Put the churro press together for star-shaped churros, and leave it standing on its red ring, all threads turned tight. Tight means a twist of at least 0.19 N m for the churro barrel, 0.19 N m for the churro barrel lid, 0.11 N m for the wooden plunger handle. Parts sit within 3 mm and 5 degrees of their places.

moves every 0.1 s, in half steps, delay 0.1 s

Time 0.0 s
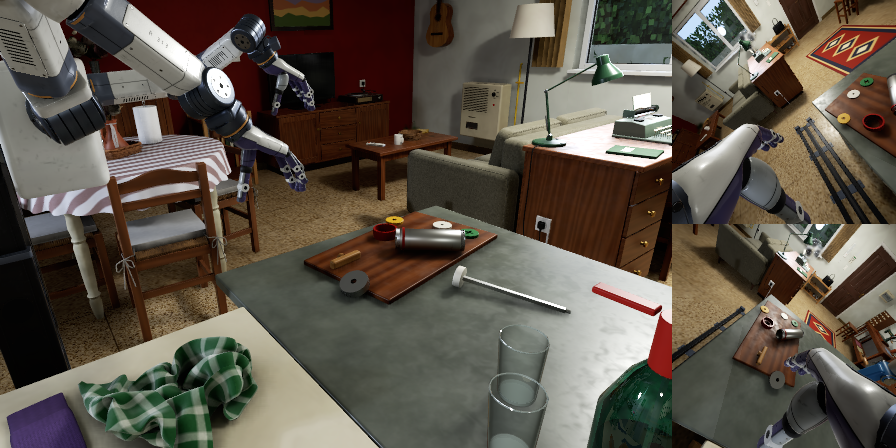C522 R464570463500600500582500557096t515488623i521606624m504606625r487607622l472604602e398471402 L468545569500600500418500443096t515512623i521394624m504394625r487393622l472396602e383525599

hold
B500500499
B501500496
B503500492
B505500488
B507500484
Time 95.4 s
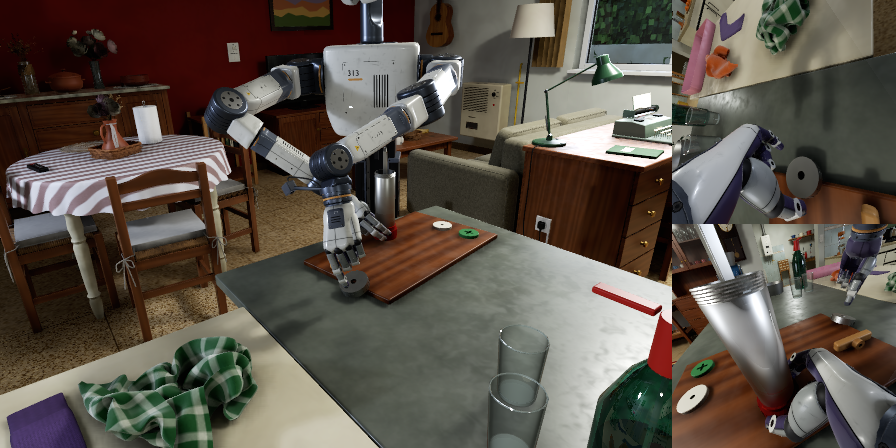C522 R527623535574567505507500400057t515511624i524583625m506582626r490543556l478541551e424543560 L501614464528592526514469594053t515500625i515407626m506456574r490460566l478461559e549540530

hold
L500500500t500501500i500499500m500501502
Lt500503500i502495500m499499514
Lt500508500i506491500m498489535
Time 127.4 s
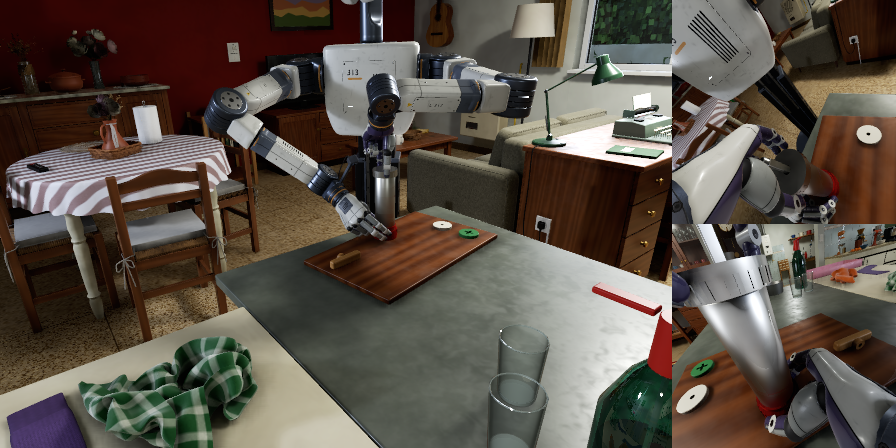C522 R527624535574567505507500400057t515510624i525582625m507582625r490543556l478541551e424544560 L528580536500600499517499402072t516496625i524410626m506410626r490460559l478460554e609537529

L500500500500402500500r500501503l501502503e586494535
Rt504545487i497477495m499480495 L500500500500402500500t500499500r500500502
L500500500500404503500r500500502
L501500502500404503500r500500502l500500502
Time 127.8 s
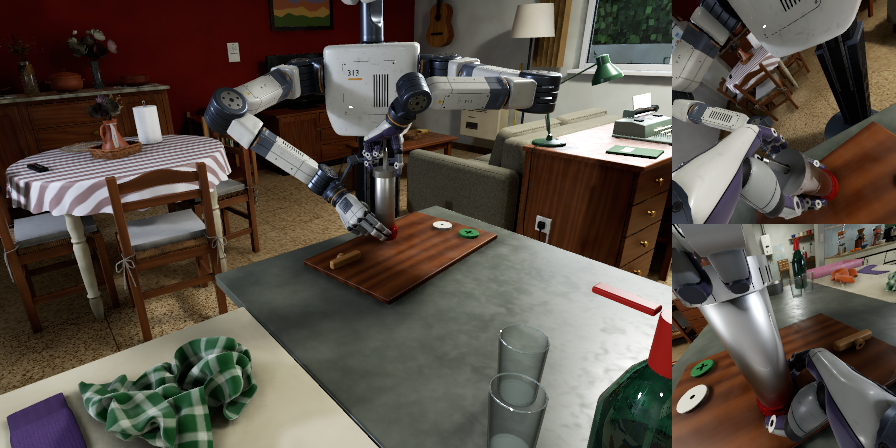C522 R527624535574567505507500400057t515510624i524582625m507582625r490543556l478541551e424544560 L528581535501600500577499436072t515497625i524410626m506410626r490460563l479462557e625535536

L501500502500406503500r500500502e556474537
L498500501500408500500r500500502
L498498501500414500500l500499501
L498500501498416501500e515516511
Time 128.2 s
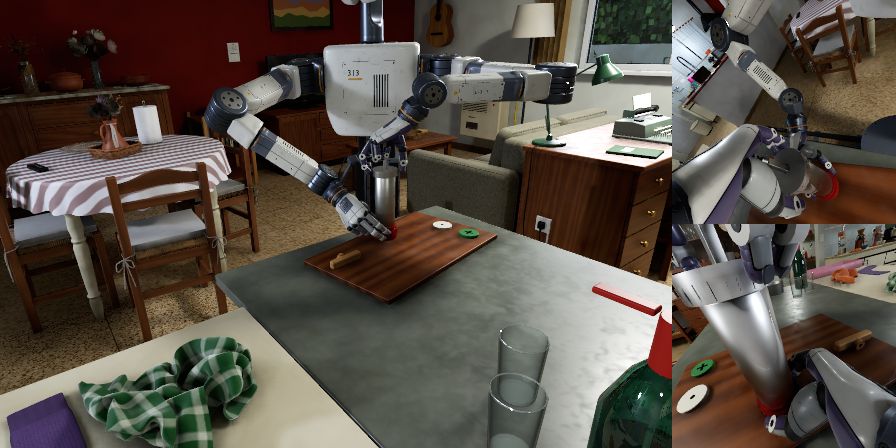C522 R527624535574567505507500400057t515510624i524582625m506582625r490543556l478541551e424544560 L529581535501600500600499491071t515496625i524410626m506410626r490460565l478462559e633531541

L500500500498416501500t500496500i500502500m500505500e497536500
L500500500501410502500
L498500501501424502500i500503500m500505500
L497498500498460501500t500497500m500505500
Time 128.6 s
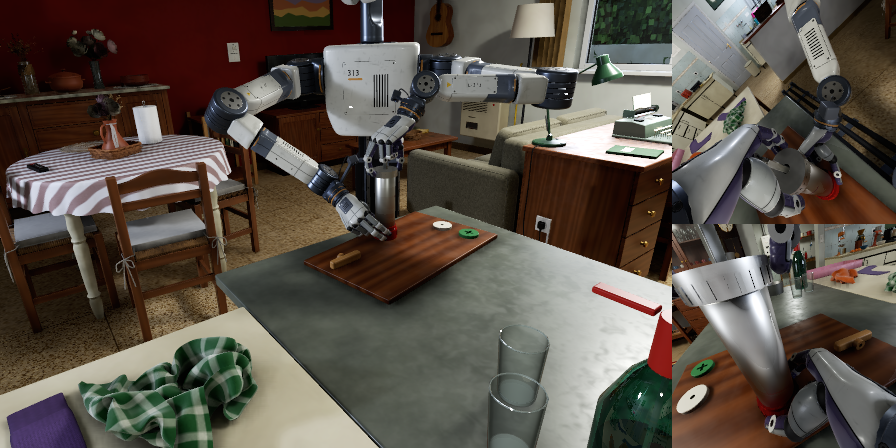C522 R527624535574567505507500400057t515510624i524582625m506582625r490543556l478541551e424544560 L529581536500600500582500557065t515493625i524412626m506414626r490460566l478461560e631536540

L500500500499488498500t500497500i500502500m500505500
Lt500497500i500503500m500505500
L500500500502516499500t500502500m500500499
L500502500502552499500i500503500
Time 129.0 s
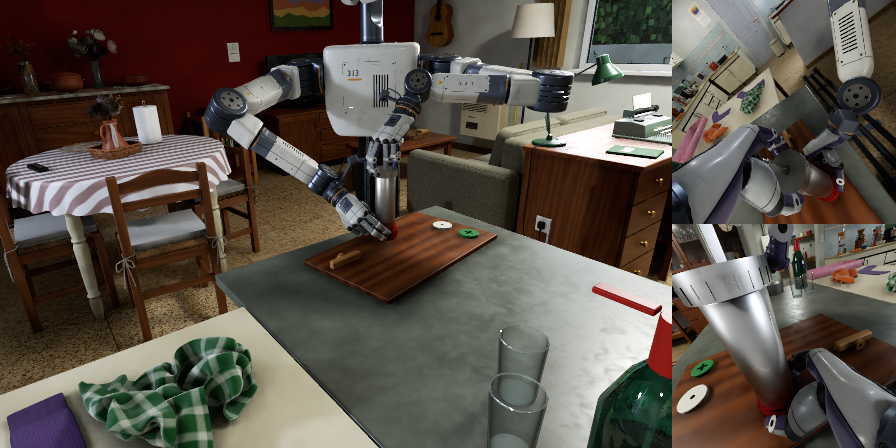C522 R527624535574567505507500400057t515510624i524582625m506582625r490543556l478541551e424544560 L528580536500600500576500565061t515492625i524415626m506416626r490460566l478461560e631536540

L500502500500580500500i500503500
L502500499498588501500i500504500
L502498499498588501500t500493500i500502500m500504500l501500499
L500500500501590502500t500482499i499506499m500508499r500500497l501500497
